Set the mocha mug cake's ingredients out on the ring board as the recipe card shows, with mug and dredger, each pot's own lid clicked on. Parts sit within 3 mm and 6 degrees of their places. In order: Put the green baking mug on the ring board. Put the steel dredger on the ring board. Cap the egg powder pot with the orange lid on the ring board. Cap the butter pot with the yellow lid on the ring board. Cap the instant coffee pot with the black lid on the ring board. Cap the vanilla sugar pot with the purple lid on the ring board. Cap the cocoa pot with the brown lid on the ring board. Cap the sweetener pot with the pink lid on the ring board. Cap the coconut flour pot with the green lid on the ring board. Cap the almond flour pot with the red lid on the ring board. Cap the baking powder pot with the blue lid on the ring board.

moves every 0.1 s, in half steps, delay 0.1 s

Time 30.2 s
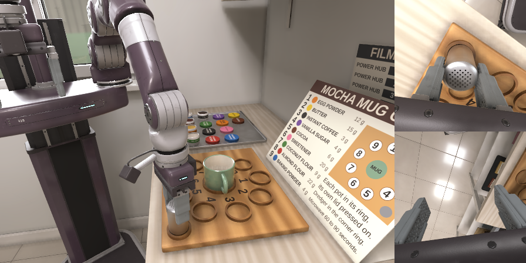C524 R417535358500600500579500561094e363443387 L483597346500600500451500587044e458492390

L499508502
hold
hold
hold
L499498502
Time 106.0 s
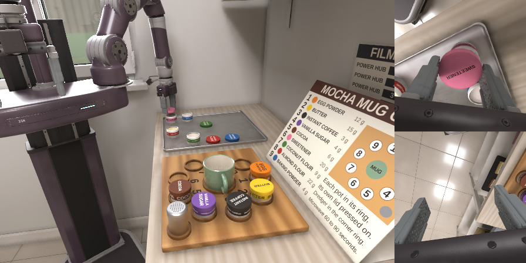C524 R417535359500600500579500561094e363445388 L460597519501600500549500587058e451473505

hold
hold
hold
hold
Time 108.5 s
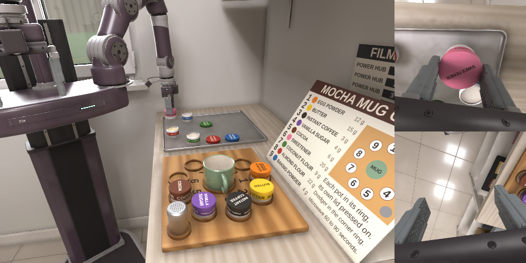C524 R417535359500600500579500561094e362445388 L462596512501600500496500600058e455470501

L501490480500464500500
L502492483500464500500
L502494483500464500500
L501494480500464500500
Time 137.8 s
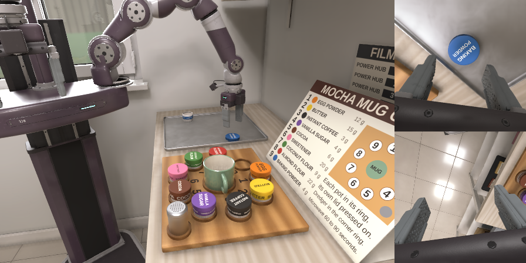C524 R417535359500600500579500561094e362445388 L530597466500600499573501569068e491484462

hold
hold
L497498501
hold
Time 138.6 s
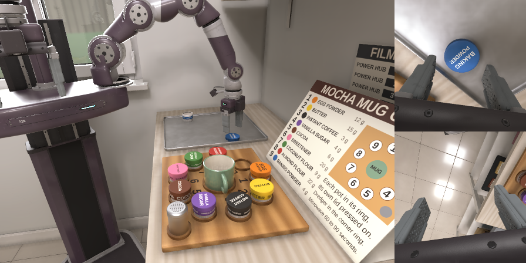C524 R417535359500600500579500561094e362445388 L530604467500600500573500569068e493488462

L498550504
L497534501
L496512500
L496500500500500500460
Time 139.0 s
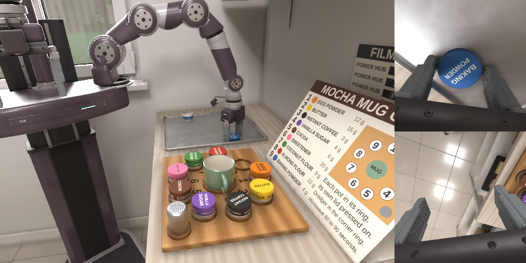C524 R417535359500600500579500561094e362445388 L530612467500600500572500569068e495495463

L496500500500500500460
L497500501501500498460
L497500501500500500490
L498500499500500500490
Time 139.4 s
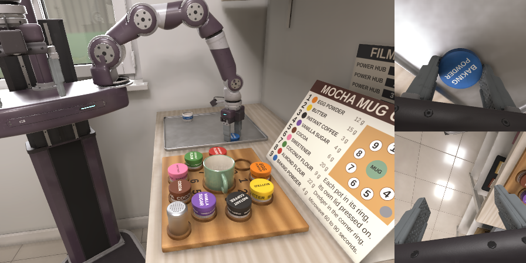C524 R417535359500600500579500561094e363445388 L530612467500600500572500569058e495495463

L498500499500500500490
hold
hold
L497500501
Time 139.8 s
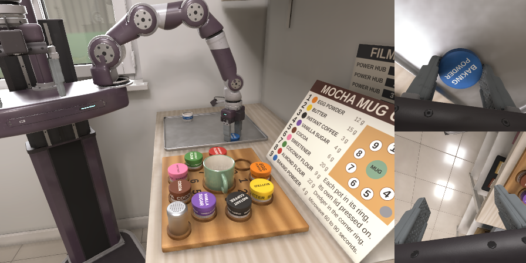C524 R417535359500600500579500561094e363445388 L530612467500600500572500569058e495495463

hold
hold
hold
L497496501
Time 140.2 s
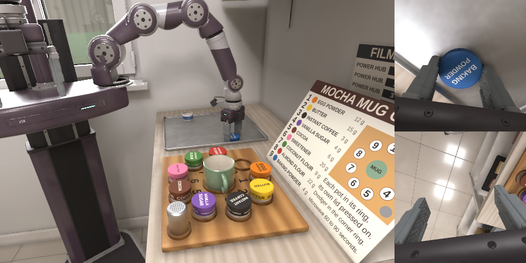C524 R417535359500600500579500561094e363445388 L530612467500600500572500569058e495495463

L492474507
L487450516501500498500
L466442536
L447446556
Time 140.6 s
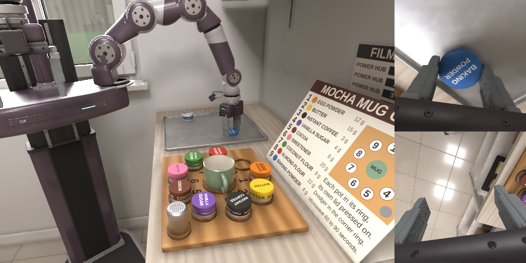C524 R418535358500600500579500561094e363445388 L526604471501600500572499569058e491487465

L437460569
L432474575
L431486577501498503500
L431492577501496503500
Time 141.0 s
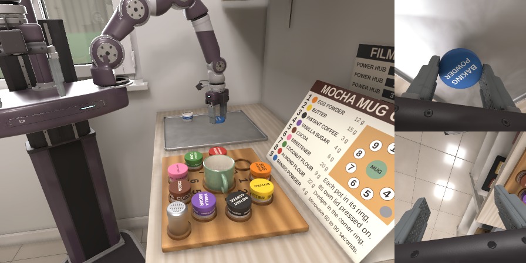C524 R417535359500600500579500561094e363445387 L512597487501600499572500569058e483479476

L429496576502496501500
L429498576502494501500
L428498578502492501500
L428498578502494501500
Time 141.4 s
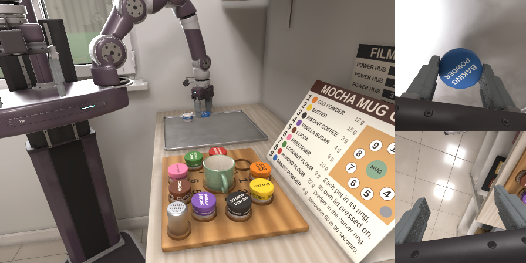C524 R417535359500600500579500561094e363445387 L498597504501600499569500573058e474477488

L429500576502494501500
L433500573502492501500
L444498561502494501500
L459498544502496501500
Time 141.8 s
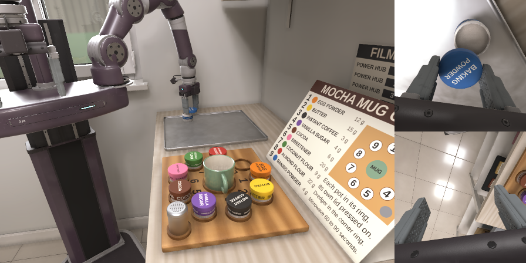C524 R417535359500600500579500561094e363445387 L484597519501600500565500576058e465477499

L478498525
hold
hold
hold
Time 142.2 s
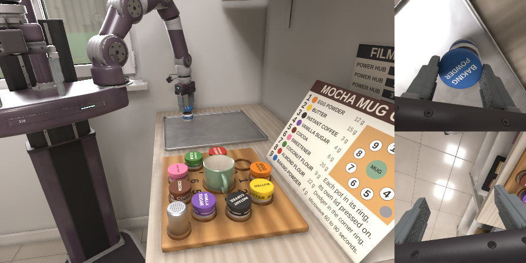C524 R417535359500600500579500561094e363445388 L481597522500600500565500576058e463477501

hold
hold
L497498496
hold
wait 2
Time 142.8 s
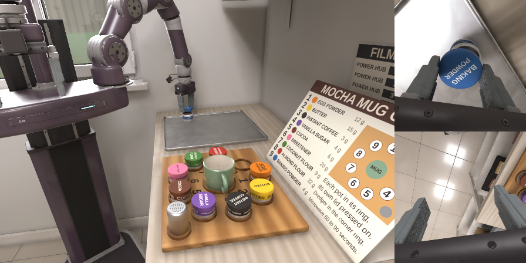C524 R417535359500600500579500561094e362445388 L481597522500600500565500576058e463477501

L502518505
L502534510
L501534507
L499526502
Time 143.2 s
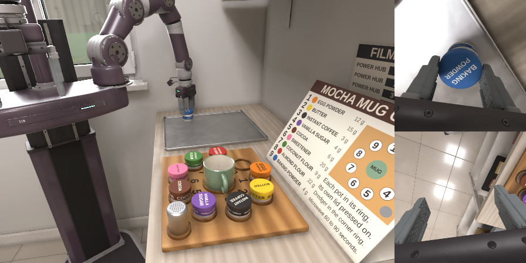C524 R417535359500600500579500561094e363445388 L482603524500600500565500576058e464482503

L498520499
L498518499
L496520498
hold
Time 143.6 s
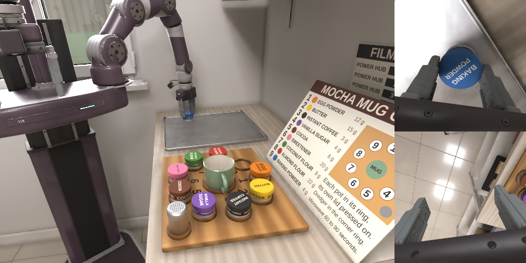C524 R417535358500600500579500561094e363444387 L482605524501600501565499576058e465484504

hold
L499480497
L500440496
L507410486
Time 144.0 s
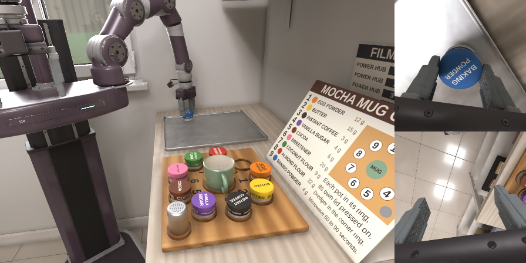C524 R418535359500600500579500561094e363445388 L482599524500600500565499576058e463479502

L512408463
L523438433
L535474410
L542494400497502501500
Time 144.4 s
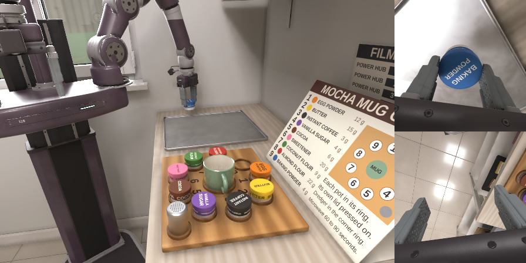C524 R417535359500600500579500561094e362445388 L487586511500600501565499576058e464468489

L545498399
L541496399498504499500
L540496397498506499500
L540496397498506499500
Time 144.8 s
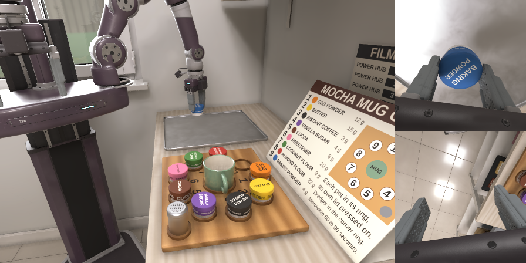C524 R417535359500600500579500561094e363445388 L496586489499600501567500574058e471466476

L540498397498506499500
L541498398496506498500
L541498399496504498500
L541496399498504499500
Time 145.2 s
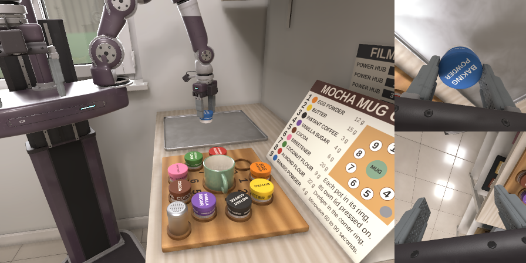C524 R417535359500600500579500561094e362445388 L505587468500600501570500572058e476467462

L541496398
L541496398
L539498398
L541498399496498498500
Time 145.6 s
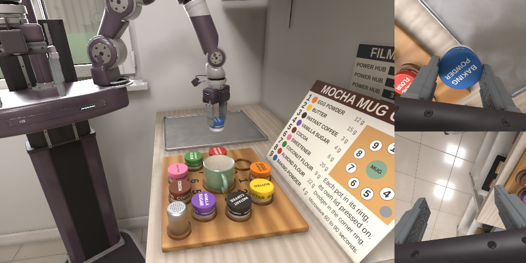C524 R417535359500600500579500561094e362445388 L515586446500600501571499571058e480470448

L541498399496496498500
L539498398498494499500
L539502398498494499500
L540514401498492499500
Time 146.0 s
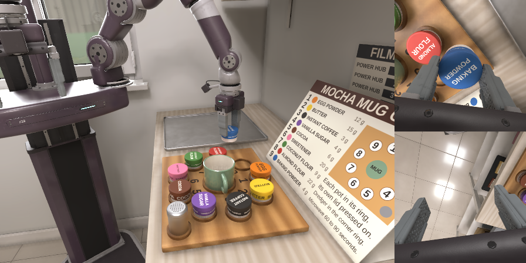C524 R417535359500600500579500561094e363445388 L524587424500600501568500573058e483475435

L534528412498490499500
L523538438
L511540465496496498500
L503524486
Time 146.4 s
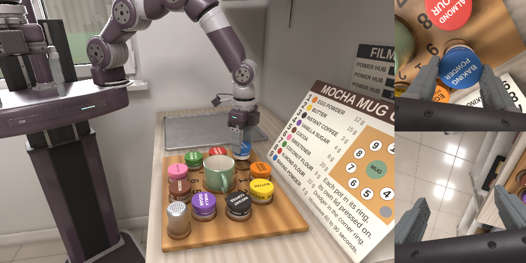C524 R418535358500600500579500561094e362445388 L530595410499600500564500577058e488486427

L497506496
L496498498501500498500
L498496499
hold
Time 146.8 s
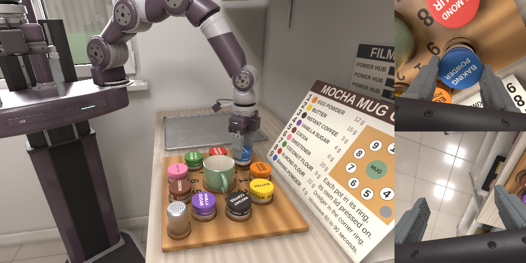C524 R417535359500600500579500561094e362445388 L530596409500600500564500577058e488487426

hold
hold
L496496503
hold
hold
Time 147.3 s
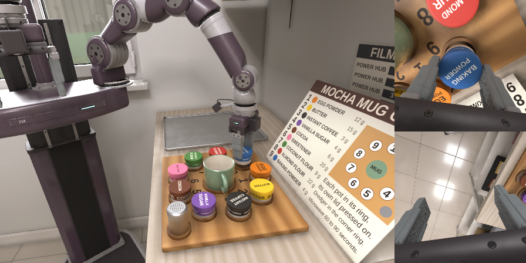C524 R417535359500600500579500561094e362445388 L530596410500600500564500577058e488487427

hold
L497510501
L497522501
L497522501
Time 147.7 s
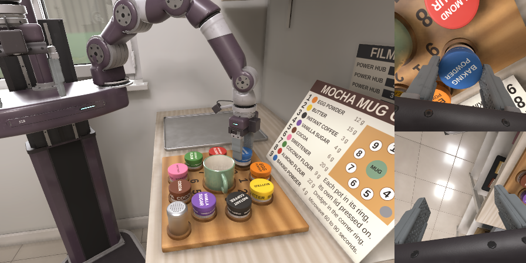C524 R417535359500600500579500561094e362445388 L530599410500600500564500577058e489489426

L497516501
L497508501
hold
hold
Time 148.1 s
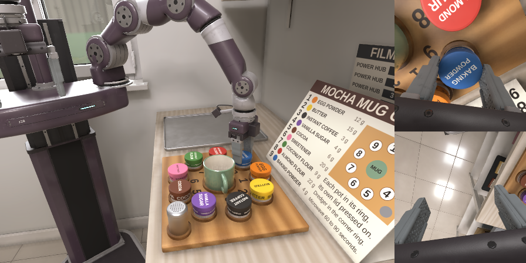C524 R417535359500600500579500561094e362445388 L530601410501600500564499577058e489490426

hold
L500498500500500500500
hold
hold
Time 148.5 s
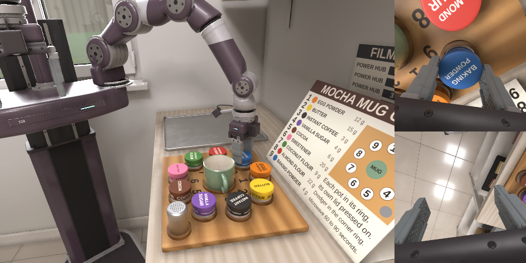C524 R417535358500600500579500561094e363445388 L530601410500600501564499577058e489490426

hold
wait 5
L497498501500500500510
hold
hold
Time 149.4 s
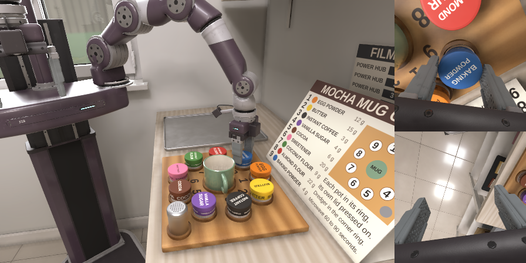C524 R417535359500600500579500561094e362445388 L530601410500600501564499577068e489490426

hold
L496484500
L496460500498500499500
L496434500
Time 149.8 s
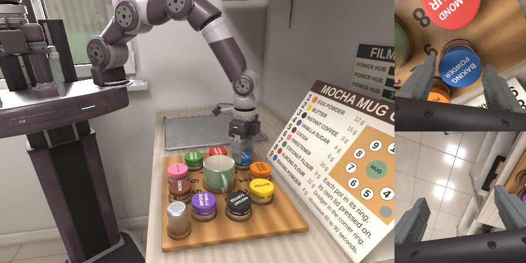C524 R418535358500600500579500561094e362445388 L530597410501600500564499577068e488487426

L494410499499500502500
L484398496
L472398493
L455406486502498501513
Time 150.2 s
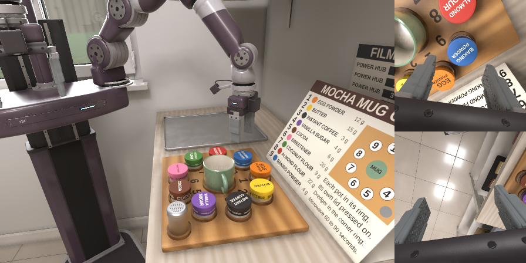C524 R417535359500600500579500561094e362445388 L527577409501600499564500577068e480473429

L439416482
L423432478499498502513
L410450474499498502500
L402468472
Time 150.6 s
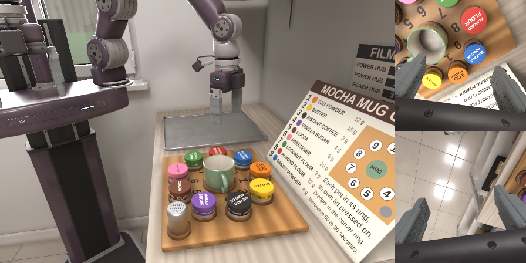C524 R417535359500600500579500561094e363445388 L511562404501600500562500578094e465460429

L397482472
L407490475501502503500
L427496480501504503500
L452500489
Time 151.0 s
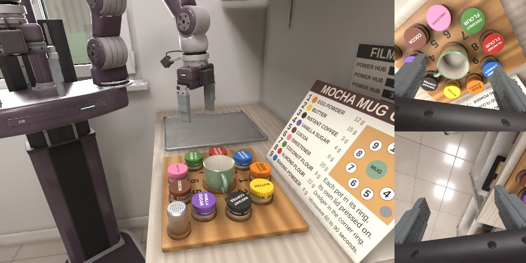C524 R417535358500600500579500561094e363445387 L493560399501600500563499577094e454454429

L478500495
hold
hold
hold
